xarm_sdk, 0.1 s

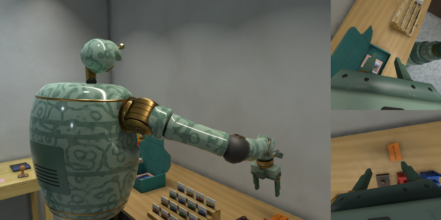R 511 -527 904, 20 -5 -98, -23 -97 0, 82. L 486 132 1045, -6 -52 -86, -100 10 1, 50. Base. Camera -716 -852 1459, 81 56 -17, 56 -83 -1
right.set_servo_cartesian([510.7, -527.1, 904.0, -180.0, -12.0, -13.1])
right.set_gripper_position(633)
left.set_servo_cartesian([486.4, 132.2, 1044.8, 179.7, -31.2, -95.5])
left.set_gripper_position(390)
base.move(0.0, 0.0, 0.0)

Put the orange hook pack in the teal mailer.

right.set_servo_cartesian([510.7, -526.9, 904.1, -180.0, -12.0, -13.1])
left.set_servo_cartesian([486.4, 132.3, 1044.8, 179.7, -31.2, -95.5])
base.move(-7.0, -30.5, 1.0)
